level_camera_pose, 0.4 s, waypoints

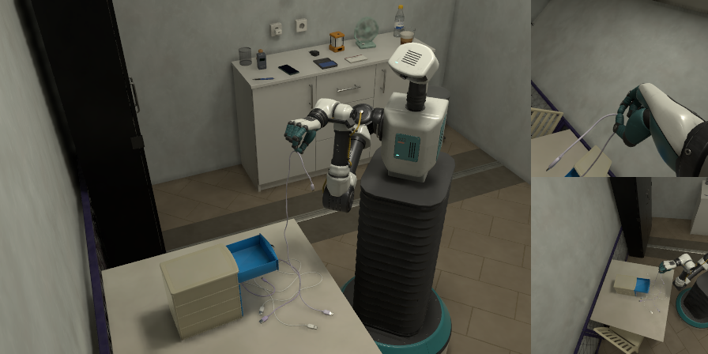R 48 850 1340, -46 63 -63, -36 -77 -52, 0, tips 18 41 106, 19 54 107, 7 44 67, -10 41 60, -22 40 54. Camera 1415, -3 57 82, 100 5 0
R512712585454563437464423448000t500500500i500500500m500500500r500500500l500500500

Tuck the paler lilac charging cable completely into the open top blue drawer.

R510685584447547429473412462000t500502499i500499500
